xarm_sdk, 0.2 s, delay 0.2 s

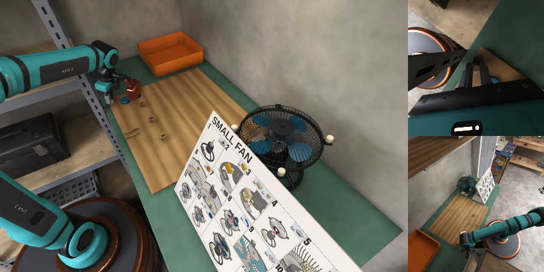R 402 372 32, -20 19 -96, 70 72 0, 17. Base. Camera 385 -523 637, 31 59 -74, 86 -51 -5
arm.set_servo_cartesian([402.0, 372.0, 32.0, -179.9, -15.8, 135.9])
arm.set_gripper_position(128)
base.move(0.0, 0.0, 0.0)

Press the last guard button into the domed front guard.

arm.set_servo_cartesian([441.2, 325.4, 74.1, -179.9, -15.8, 129.4])
arm.set_gripper_position(0)
base.move(-0.1, 0.0, 0.0)
